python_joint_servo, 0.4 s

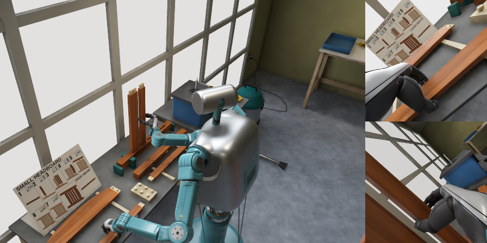R joints 45 -1 -51 84 -64 -91 165, 634 -102 307, 100 -1 1, -1 -100 -1, 41, tips 15 18 124, 21 74 126, 4 75 125. L joints -23 44 23 101 57 -44 -13, 359 505 32, -1 0 -100, -100 1 1, 49, tips 15 -15 124, 21 -79 125, 4 -78 125. Torso joints 242. Base. Camera -385 1175 1474, 40 -70 -59, -84 -53 6
right.servo_j([0.778, -0.023, -0.898, 1.459, -1.122, -1.595, 2.878])
right.gripper.move(0.041)
right.move_thumb(0.015, 0.018, 0.124)
right.move_index(0.021, 0.074, 0.126)
right.move_middle(0.004, 0.075, 0.125)
left.servo_j([-0.409, 0.769, 0.408, 1.762, 0.997, -0.774, -0.223])
left.gripper.move(0.049)
left.move_thumb(0.015, -0.015, 0.124)
left.move_index(0.021, -0.079, 0.125)
left.move_middle(0.004, -0.078, 0.125)
torso.move(0.242)
base.move(0.000, 0.000, 0.000)

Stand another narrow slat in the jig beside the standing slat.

right.gripper.move(0.050)
right.move_thumb(0.015, 0.013, 0.124)
right.move_index(0.021, 0.080, 0.126)
right.move_middle(0.004, 0.081, 0.125)
left.gripper.move(0.039)
left.move_thumb(0.015, -0.019, 0.124)
left.move_index(0.021, -0.073, 0.125)
left.move_middle(0.004, -0.074, 0.125)
